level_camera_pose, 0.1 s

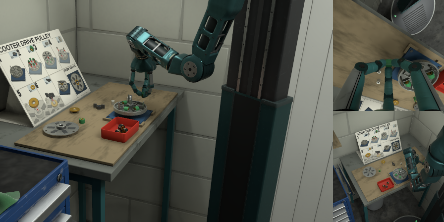R -65 519 1484, 0 100 0, -31 0 -95, 11, tips 0 -15 152, 14 8 152, -9 5 150. Base. Camera 594, 2 37 93, 100 -6 0
R484630621500600500469500405011t500500500i500500500m500500500 B500500500

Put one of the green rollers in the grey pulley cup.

R476622611500600500469500405000t500511495i487492493m505497497
